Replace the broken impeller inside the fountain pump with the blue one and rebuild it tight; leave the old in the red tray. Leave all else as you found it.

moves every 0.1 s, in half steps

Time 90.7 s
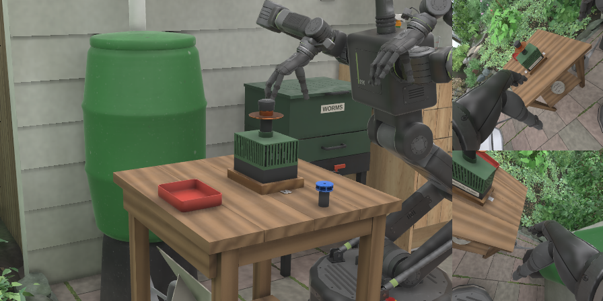C516 R548590736500600500405500469096t515488623i521606624m504606625r487607622l472604602e540534816 L612567676500600500595500531096t515512623i521394624m504394625r487393622l472396602e706550675

R500498502 L500498502
hold
Li501500500r500511501l500502501
Li502500500m501500500r500542494l502524507
Li502500500m502500500r502563467l506554496
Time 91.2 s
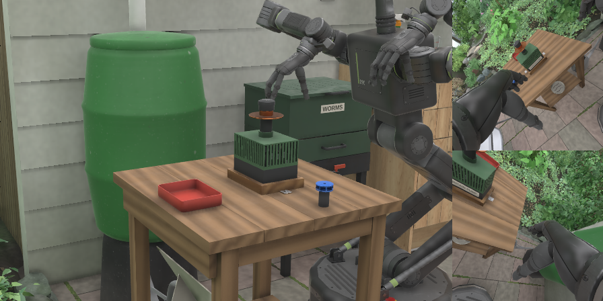C516 R548590736500600500405500469096t515488623i521606624m504606625r487607622l472604602e540533816 L612567676500600500595500531096t515512623i523395624m505394625r487425619l473413608e706550675

Lr503549448l507560468
Lr502521458l505536455
Ll501510466
Ll500499485
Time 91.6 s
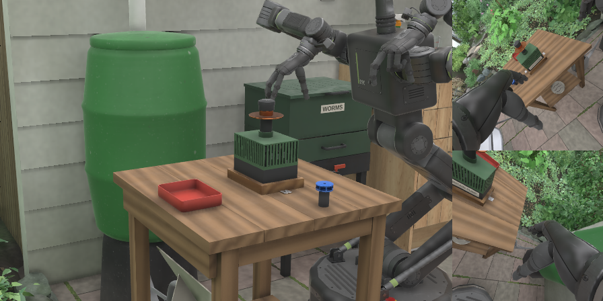C516 R548590736500600500405500469096t515488623i521606624m504606625r487607622l472604602e540533816 L612567676500600500595500531096t515512623i523394624m506394625r490461570l479462564e706550675

L498498502r500500498
Lr500500498l500499497
Ri501500500r500489501l500498501 Lr500500498
Ri502500500m501500500r500458494l502476507 Lr500500498
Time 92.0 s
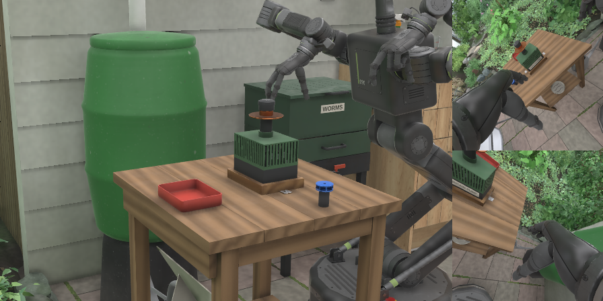C516 R548590736500600500405500469096t515488623i522605624m504606625r487598623l472602604e540533816 L612567676500600500595500531096t515512623i523394624m506394625r490461568l478461560e706550675

Rm502500500r502437467l506446496
Rm502500500r503451448l507440468 Lr500499499l501500500
Ri501500500l505464455 Lr500499499
Rl501490466
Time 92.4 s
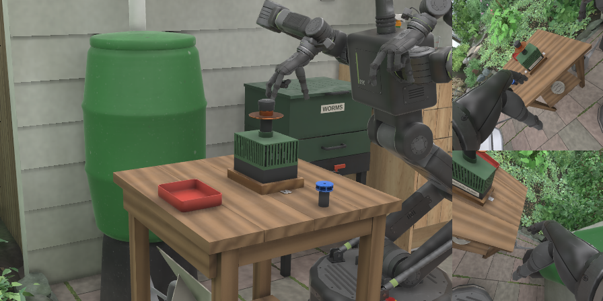C516 R548590736500600500405500469096t515488623i523605624m506606625r490539572l479538569e540533816 L612567676500600500595500531096t515512623i523394624m506394625r490460567l479461559e706550675

Rl500501485
Rr500501495
Rl500501497
R502502502499500496500
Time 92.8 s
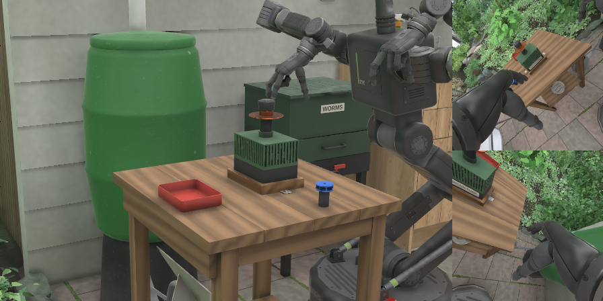C516 R548590736500600500405500469096t515488623i524605624m506606625r490540566l478539560e540533816 L612567676500600500595500531096t515512623i523394624m506394625r490460566l479461559e706550675

R507504503496502491500
R511508504494504483500e496502511
R516510507493506477500e497498515
R522510506490508471500e494500522
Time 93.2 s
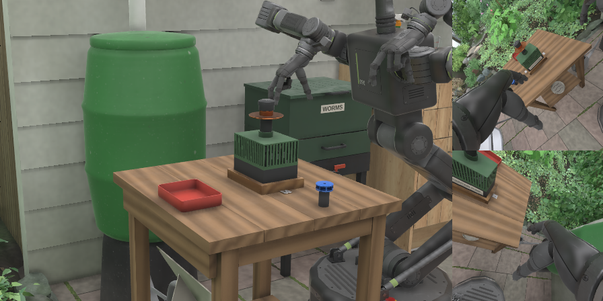C516 R551592736512599496405511472096t515488623i524605624m506606625r490540566l478539560e539534818 L612567676500600500595500531096t515512623i523394624m506394625r490460566l479461559e706550675

R530510506488510464500e491508524
R536508505485514456500e492510528
R540504504483516450500e488510531
R546498503480520443500e489510537
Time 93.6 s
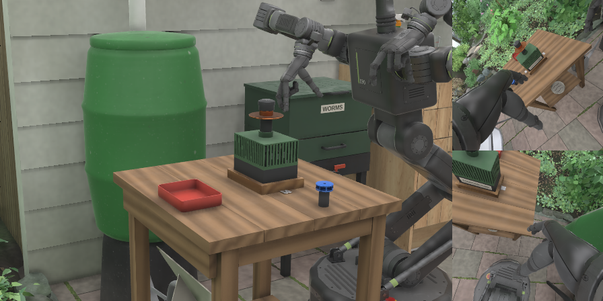C516 R560593736540590483410537478096t515488623i524605624m506606625r490540566l478539559e537536824 L612567676500600500595500531096t515512623i523394624m506394625r490460566l479461559e706549675

R547486500478526437500e490514539
R546472496477532431500e490514547
R543460493476534425500e490518549
R537446490473540420500e491520555
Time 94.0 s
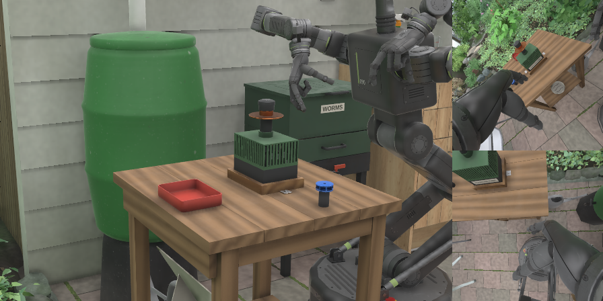C516 R570586734570558459432572487096t515488623i524605624m506606625r490540566l478539559e536538833 L612567676500600500595500531096t515512623i523394624m506394625r490460566l479461559e706549675

R524430489471546414500e494522557
R508414488473552410500e497518562
R485402489474554405500e499522562
R461396490475558403500e499528564
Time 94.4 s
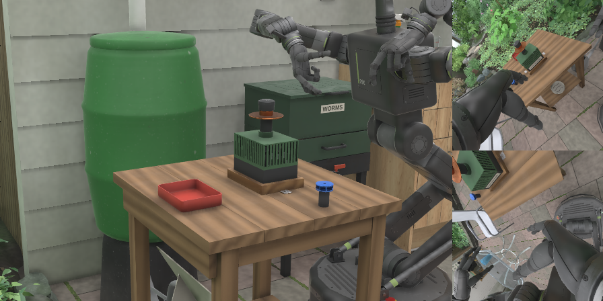C516 R571567730568502427482598487096t515488623i524605624m506606625r490540566l478539559e535542845 L612567676500600500595500531096t515512623i523394624m506394625r490460566l479461559e706549675

R432392496474564399500e504526565
R403398506476568395500e507528570
R378408522475570393500e512528573
R355426539477570390500e515528570
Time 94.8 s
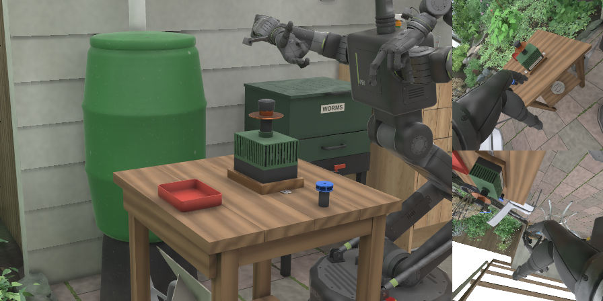C516 R553548730521461411534589469096t515488623i524605624m506606625r490540566l478539559e536547858 L611567676500600500595500531096t515512623i523394624m506394625r490460566l479461559e706550675

R336446557476572389500e519526572
R324474576478574386500
R326504594478574388500
R336528613479574390500
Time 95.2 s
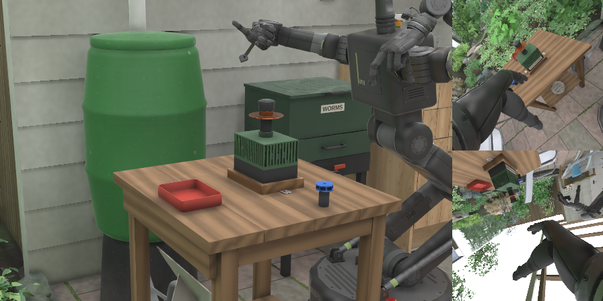C516 R511543747436466431561534428096t515488623i524605624m506606625r490540566l478539559e540552873 L611567676500600500595500531096t515512623i523394624m506394625r490460566l479461559e706550675

R358540628477568392500e535522566
R388538634474560397500e539520567
R415534639471556402500e542518565
R442532633468550409500e546514564
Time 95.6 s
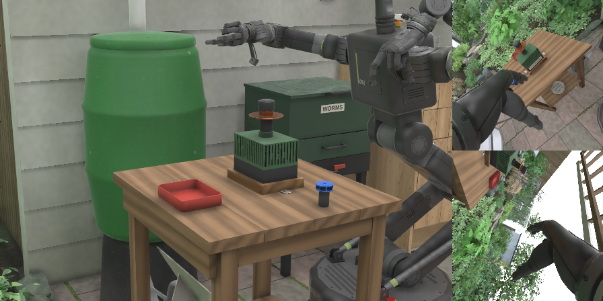C516 R489552775407515466531484406096t515488623i524605624m506606625r490540566l478539559e548556886 L611567676500600500595500531096t515512623i523394624m506394625r490460566l479461559e706550675

R464532626467546413500e547510557
R479534611470542416500e540508545
R486526589473542422500
R491516565480540427500
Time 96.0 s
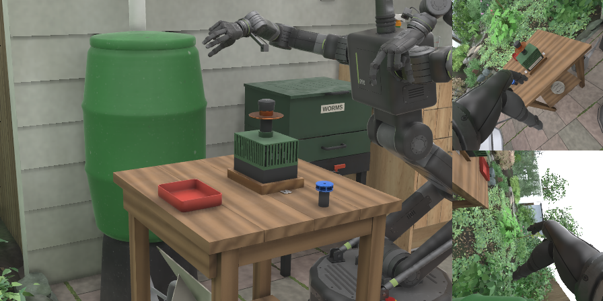C516 R485560796421560485486459410096t515488623i524605624m506606625r490540566l478539559e556557895 L612567676500600500595500531096t515512623i523394624m506394625r490460566l479461559e706550675

R499510545487538431500
R510516539492534434500
R519522541495532438500e499476496
R526524544497528439500
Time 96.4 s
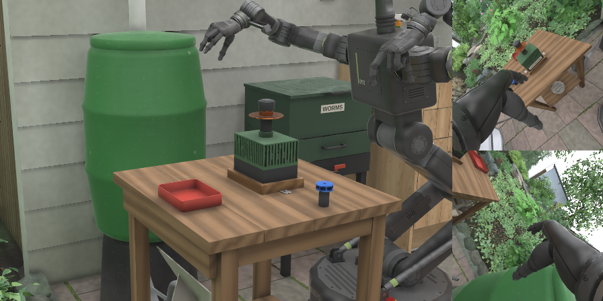C516 R489565805453588495450468420096t515488623i524605624m506606625r490540566l478539559e556554894 L611567676500600500595500531096t515512623i523394624m506394625r490460566l479461559e706550675

R533522540499524445500
R536516533500520451500
R535512529501518457500
R534508524500514463500
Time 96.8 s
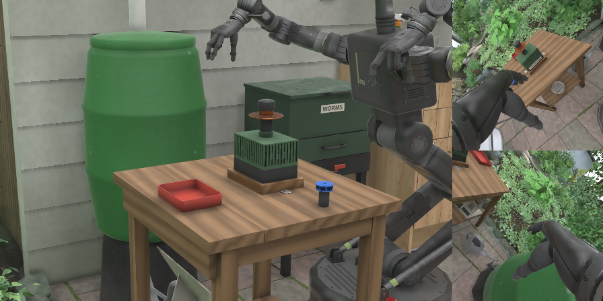C516 R497569812484599499432488428096t515488623i524605624m506606625r490540566l478539559e556551894 L612567676500600500595500531096t515512623i523394624m506394625r490460566l479461559e706550675

R531506520502512469500
R524502515501508477500
R519500510501506484500
R511500506500504490500
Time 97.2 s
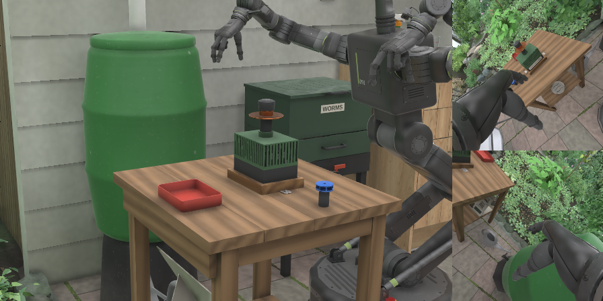C516 R502570815498600500427499432096t515488623i524605624m506606625r490540566l478539559e557551895 L612567676500600500595500531096t515512623i523394624m506394625r490460566l479461559e706550675

R505500505501502494500
hold
hold
hold
B501503501
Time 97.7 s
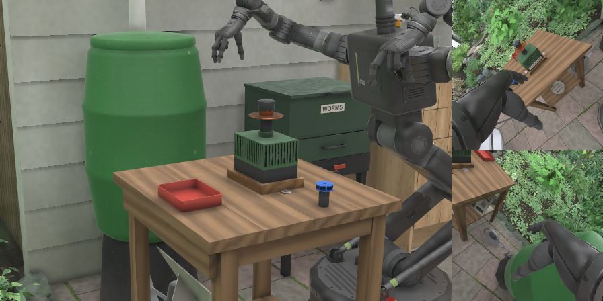C516 R503570815500600500427500432096t515488623i524605624m506606625r490540566l478539559e557551895 L612567676500600500595500531096t515512623i523394624m506394625r490460566l479461559e706550675

B505511505
B511523511
B517535516
B521544520
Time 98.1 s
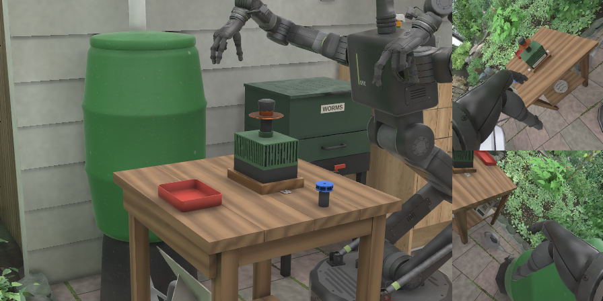C516 R501570804500600499428499430096t515488623i524605624m506606625r490540566l478539559e552550883 L614566668500600499594501534096t515512623i523394624m506394625r490460566l479461559e708550668

B524552524
R500498498 B526557527
B527561528
B527562529
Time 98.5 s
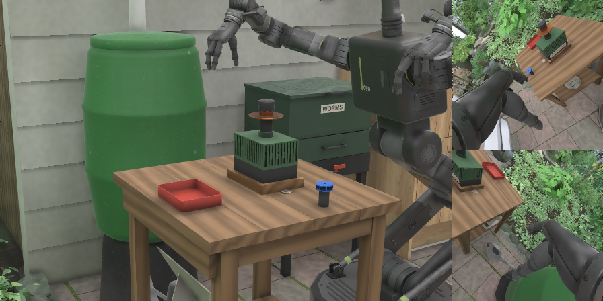C516 R498570767500600500434500425096t515488623i524605624m506606625r490540566l478539559e543551851 L620567640500600500591500540096t515512623i523394624m506394625r490460566l479461559e714550648

B527561528
B525555526
B523549523
B519541519
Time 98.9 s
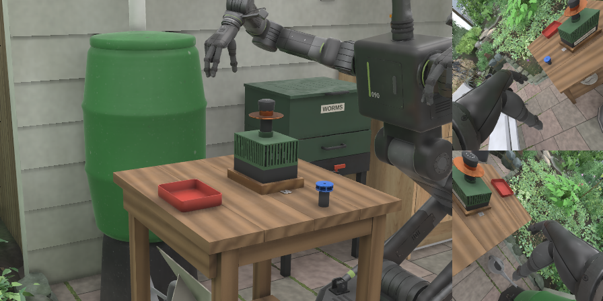C516 R498570729500600500440500420096t515488623i524605624m506606625r490540566l478539559e536551818 L629567612500600500588500547096t515512623i523394624m506394625r490460566l479461559e722550628

B515532515
B510521510
B505510505
hold
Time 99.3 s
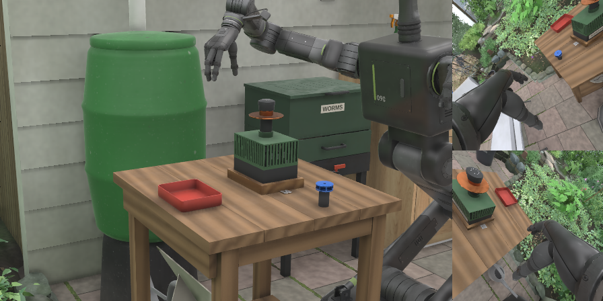C516 R498570714500600500442500418096t515488623i524605624m506606625r490540566l478539559e534551804 L633567601500600500587500550096t515512623i523394624m506394625r490460566l479461559e726550620

hold
hold
hold
hold
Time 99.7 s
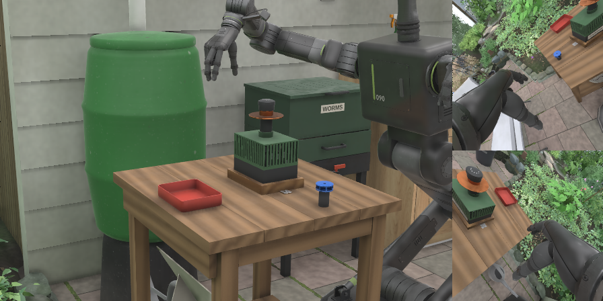C516 R498570715500600500442500418096t515488623i524605624m506606625r490540566l478539559e534551804 L633567602500600500587500550096t515512623i523394624m506394625r490460566l479461559e726550620

hold
hold
hold
R502498498t500502501i500495501m500498500 L485498507500504500500t500498501i500505501m500502500
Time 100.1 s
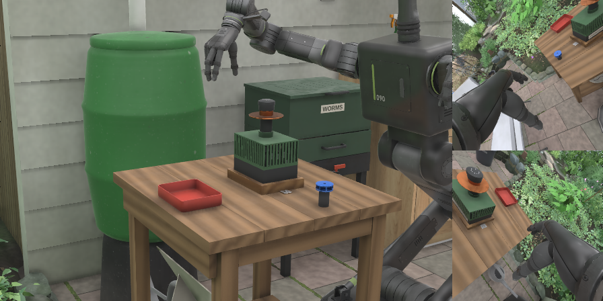C516 R498570715500600500442500418096t515488623i524605624m506606625r490540566l478539559e534551804 L633567602500600500587500550096t515512623i523394624m506394625r490460566l479461559e726550620

R503498495t500507501i500489501m500492500 L466498515500510500500t500493501i500511501m500508500
R503498493t500511501i500486501m500488500 L438500527500520500500t500489501i500514501m500512500
R501498496t500512501i500488500m500488500 L420500536500530500500t500488501i501512500m500512500
Rt500512500i500489500m500488500 L416500538500534500500t500488500i501511500m500512500
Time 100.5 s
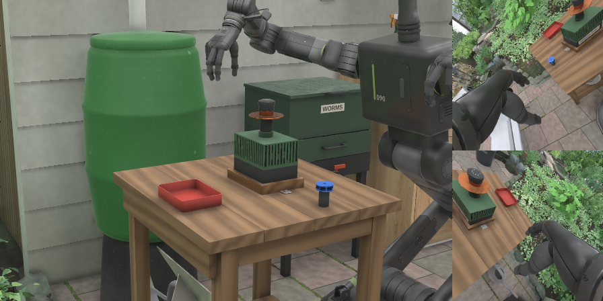C516 R499569714500600500442500418078t515499624i524590626m506594625r490540566l478539559e534550803 L623567606500600500592500539078t515501624i523410626m506406625r490460566l479461559e717549608

Rt500512500i500489500m500488500 L422498535500534500500t500488500i500504500m500512500e382550388
Rt500512500i500496500m500488500 L435498530500532500500t500495500i500504500m500505500e353592386
R500498500t500505500i500495500m500495500 L444500526502530502500t500495500i500503500m500504500e345602406
Rt500503500m500496500 L448498525500528502500r500500499e360578438
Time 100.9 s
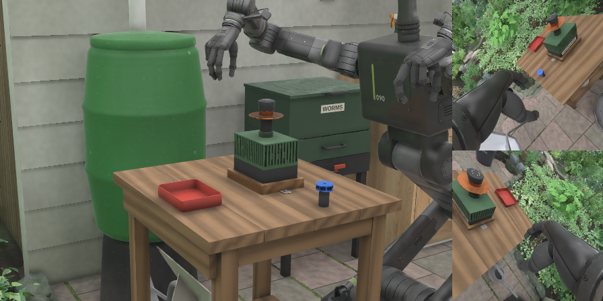C516 R499569714500600500442500418054t515512625i524581626m506581625r490540566l478539559e534550803 L609567612500600500598500518060t515491625i524417626m506416625r490460566l479461559e691564587

Rt500503500 L445498528498530500500t499500500i500501500m500501500e373548460
Rt500504500m500497500 L441496531498536498500t500498500i500501500m500502500e384534472
Rt499500500m500499500 L437498532500538498500t500490499i499505499m500505499r500500498l500500499
Rt500501500 L437498532500538500500t500499500i500500499m501500500r500500501l500501500
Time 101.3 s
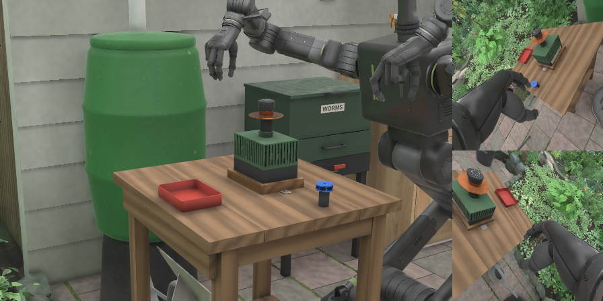C516 R499569714500600500442500418048t515515625i524578626m506578625r490540566l478539559e534550803 L597567618500600500600500494052t515486624i524419625m506419625r490460565l479461559e666571581

L441500531500538502500i500498500r500500501l500500501e422508498
L443500531500540502500l500500501e431508500
L445498528500540500500e426504506
L443498529500540500500
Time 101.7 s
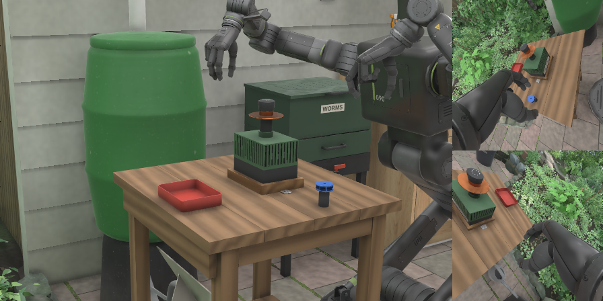C516 R499569714500600500442500418048t515515625i524578626m506578625r490540566l478539559e534550803 L585567624500600500595500468056t515488625i524417625m507417625r490460566l479461560e651573581

L441498529500538502500
L443500529500538502500
L443498529500538502500
L445498528500538500500
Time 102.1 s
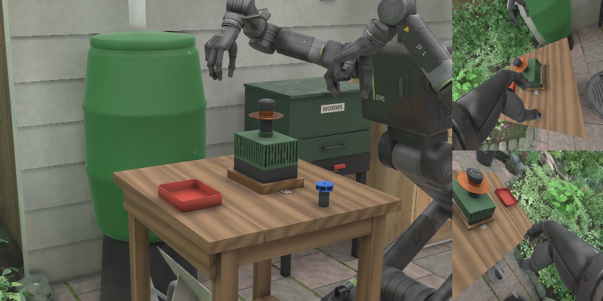C516 R498569714500600500442500418048t515516625i524578626m506578625r490540566l478539559e534550803 L573567629500600500583500444056t515488625i524417625m507417625r490460566l479461560e635575584

L443500529500538500500e439490519
L443500529500540500500e445482518
L441498529500540502500e439484523
L441498529500538502500
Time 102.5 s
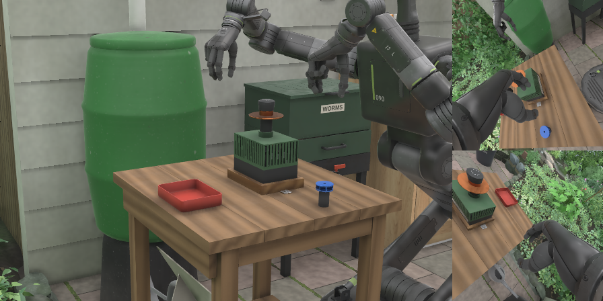C516 R498569714500600500442500418048t515516625i524578626m506578625r490540566l478539559e534550803 L561567635501600500565500424056t515488625i524417625m507417625r490460566l479461560e623572588

L437500530500538502500
L435500532500538500500
L432500535500538500500
L428500536500540502500e436462546
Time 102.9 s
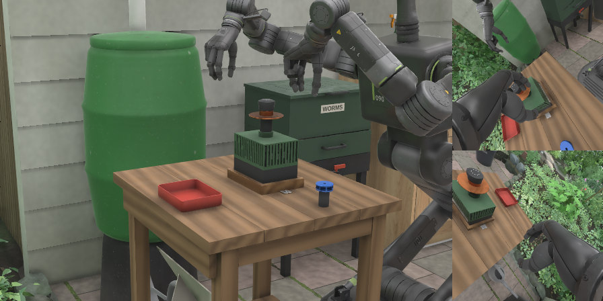C516 R498569714500600500442500418048t515516625i524578626m506578625r490540566l478539559e534550803 L548568641501600500543500409056t515488625i524417625m507417625r490460566l479461560e608570597

L422502537500540502500e436460555
L420502536500536502500e432458566
L428506536500530500500e435464569
L439506529498524502500e455460557
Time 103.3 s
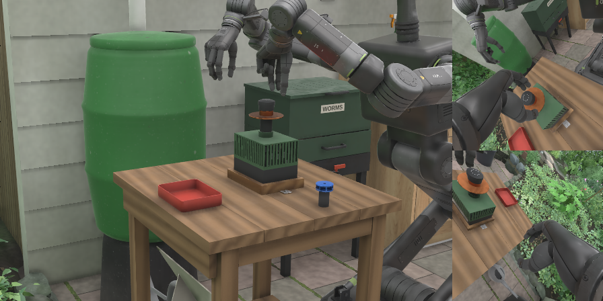C516 R498569714500600500442500418048t515516625i524578626m506578625r490540566l478539559e534550803 L534568648501600501520500402056t515488625i524417625m507417625r490460566l479461560e595562609

L461510519498516502500e473468536
L477510509500508502500e486480519
L493510504500504502500e495492507
L498506500e500496500
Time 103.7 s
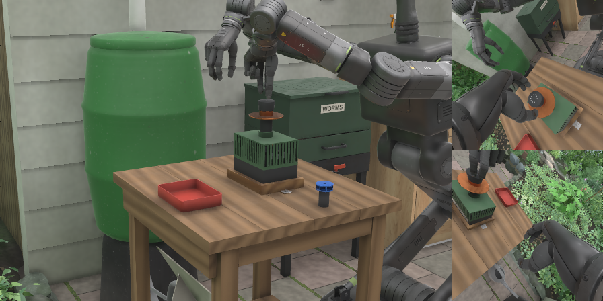C516 R498569714500600500442500418048t515516625i524578626m506578625r490540566l478539559e534550803 L526571651501600500511500401056t515488625i524417625m507417625r490460566l479461560e591557614

Le502496500
L504502499
hold
hold
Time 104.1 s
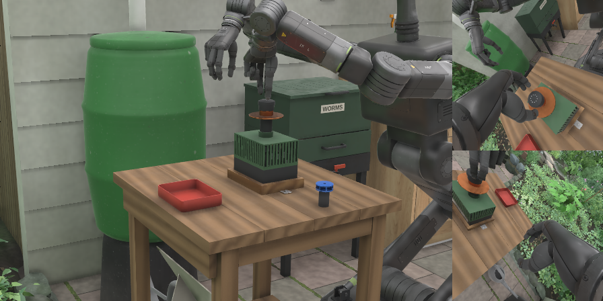C516 R498569714500600500442500418048t515516625i524578626m506578625r490540566l478539559e534550803 L525572652500600500510500400056t515488625i524417625m507417625r490460566l479461560e592557614

hold
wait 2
R504496499 L504496499
R506494499 L506494499
hold
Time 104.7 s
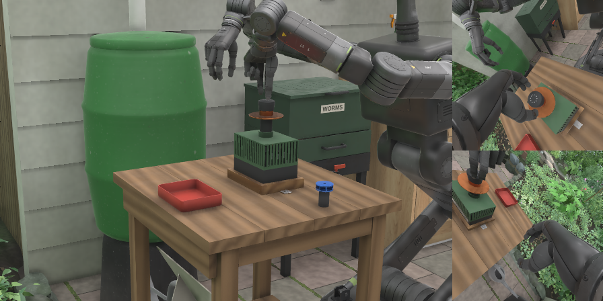C516 R499569714500600500442500418048t515516625i524578626m506578625r490540566l478539559e534550803 L526571652500600500510500401056t515488625i524417625m507417625r490460566l479461560e592557614

hold
hold
L506510501t500498500i500501500m500501500
L508520500t501493499i500503500m499503499r500500499l500500499
L508524500t500499500i500502500m500502500r500500499
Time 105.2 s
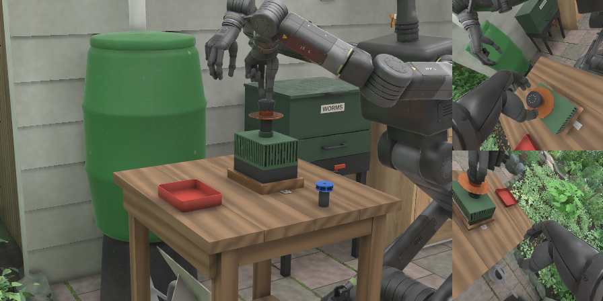C516 R499569714500600500442500418048t515516625i524578626m506578625r490540566l478539559e534550803 L526573652500600500510500401052t515486624i524419625m506419625r490460566l478461560e592558613

L504518499r500499500
L504514499r500500501l501500500
L504508499
hold
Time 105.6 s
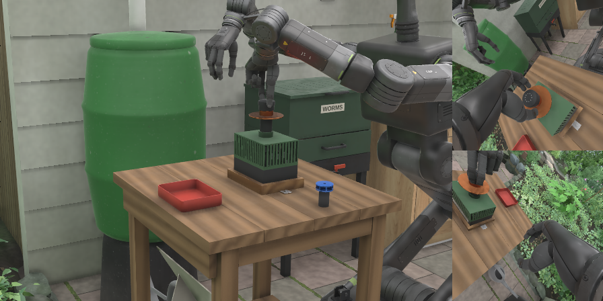C516 R499569714500600500442500418048t515516625i524578626m506578625r490540566l478539559e534550803 L527576652500600500510500401052t515487625i524419625m507419625r490460566l479461559e593561612

hold
L502498500
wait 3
Lt500494500i500506500m500506500
Lt500489500i500511500m500511500
Lt500494500i500502500m500502500r500500499
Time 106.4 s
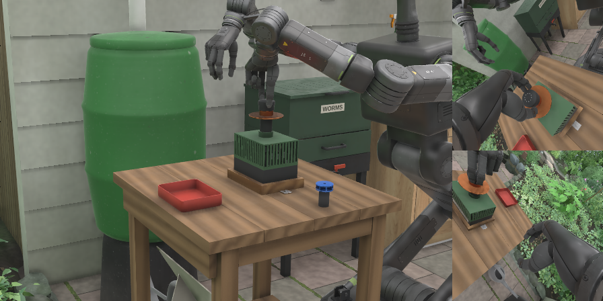C516 R499569714500600500442500418048t515516625i524578626m506578625r490540566l478539559e534550803 L526577652500600500510500401041t515482625i524425625m507425625r490460566l479461559e593561612

Lt501482496i499507498m499507497r500500497l500500498
Lt503469490i498514497m499514495
Lt504461484i498519495m499519493r500500497l500500497
L504496501500498500500t504463485r500500497
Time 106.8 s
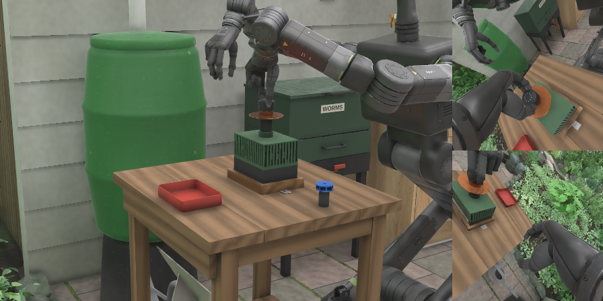C516 R499569714500600500442500418048t515516625i524578626m506578625r490540566l478539559e534550803 L527577652500600500510500401035t515477624i523427625m506426625r490460564l479461557e593561612

L502496502500496500500t505461484i498521494m500521493r500500497l501499498
L502496502502490500500r500500497l501499498
L502496502502486500500r500500497l501499498
L504498501500472500500
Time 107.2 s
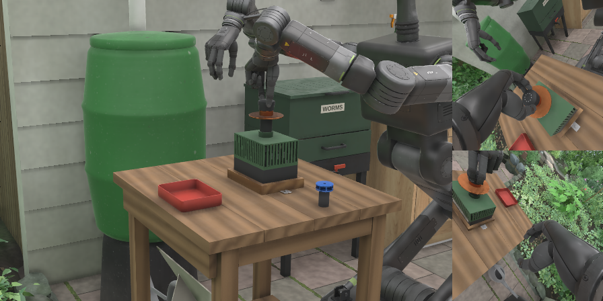C516 R499569714500600500442500418048t515516625i524578626m506578625r490540566l478539559e534550803 L527577652500600500515500401034t514477624i524428625m507427625r490460560l479460554e594561611

L502498502500454500500t505465486i498517495m498519493r500499497l500500498
L502498500500428500500t507468488i498515496m498518494e541504454
L500498498500406500500t510471490i497512497m498516495l500499498
L500498498498392500500t511472492i497511498r499499499l500499499
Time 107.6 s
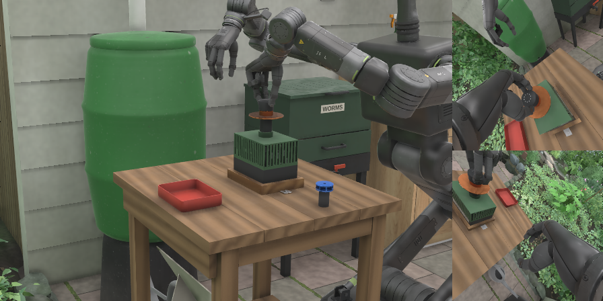C516 R499569714500600500442500418048t515516625i524578626m506578625r490540566l478539559e534550803 L527577652501600500555500417034t510477624i525430625m507426625r490459557l479459552e601562603

L501498496498384500500t510473492i498511498m499515496
L503498497500384500500t505476493i498511497m500512496r500499499l500499499
L504498499500382500500t503472491i498515496m500514495r500498499e500472502
L504498499500380500500t502470490i498516496m500515495
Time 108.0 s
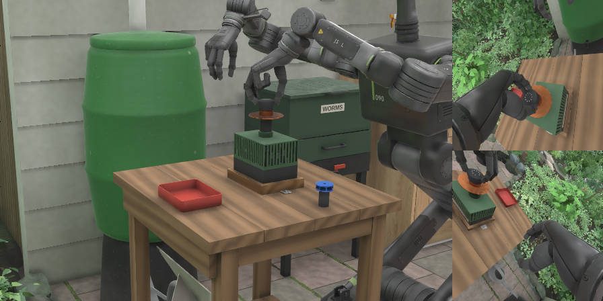C516 R499569714500600500442500418048t515516625i524578626m506578625r490540566l478539559e534550803 L526577652501600501598499480035t517477624i523427625m506427625r490458556l478458551e606557599

L504498499498378500500t502464486i498520494m500519493
L503498497498376498500t503462484i498521494m500520493e452450555
L504498499498372498500t502461484e454416571
L504498499498370498500e461386588
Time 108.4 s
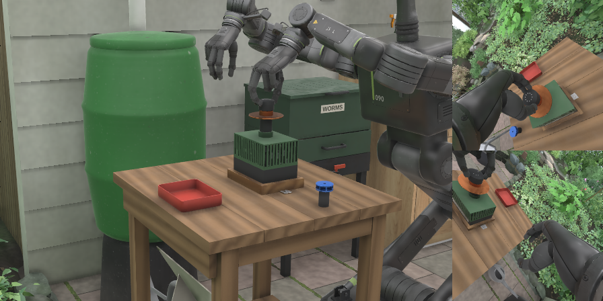C516 R499569714500600500442500418048t515516625i524578626m506578625r490540566l478539559e534550803 L526577652501600501581499559034t517477624i524428625m507427625r490457556l478458551e598547609

L505498497498370498500t502465487i498519495m499518494e468374609
L505498497500374498500t502463485i497520494m499519493e472392620
L505498495500386500500t501464486i497519495m499518494e470438609
L505498497500402500500t500466487i497518495m499517494
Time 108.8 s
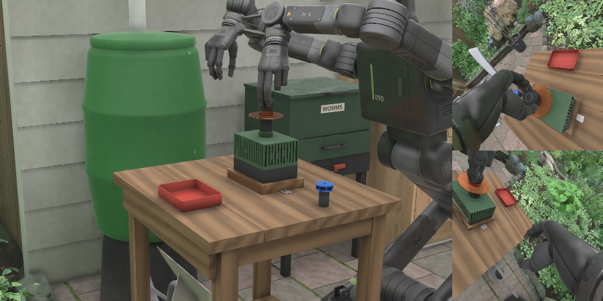C516 R499569714500600500442500418048t515516625i524578626m506578625r490540566l478539559e534550803 L526577652501600500518500598034t518477624i524428625m507427625r490457556l478458551e592527630

L507498496500424500500t500466488e471504564
L507498496500446500500t500467488i498517496m499516495e480498551
L507496496500472500500t500468489i498516496m499515495e493492532
Lt499468489i498515496m500514495e495500513
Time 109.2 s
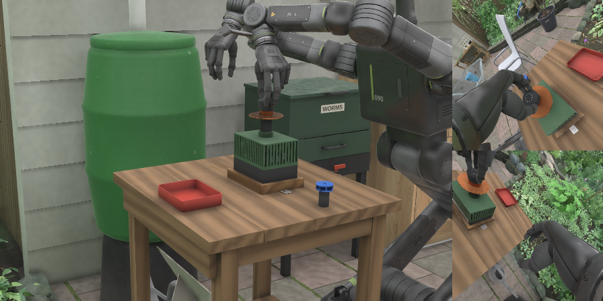C516 R498569714500600500442500418048t515516625i524578626m506578625r490540566l478539559e534550803 L526576652500600500471500596034t517478624i524429625m506428625r490457556l478458551e588526639

Lt499470490i498514496m500513495
L506498499t499471491i498513497m500512496
Lt498472491
L504498499500500500500
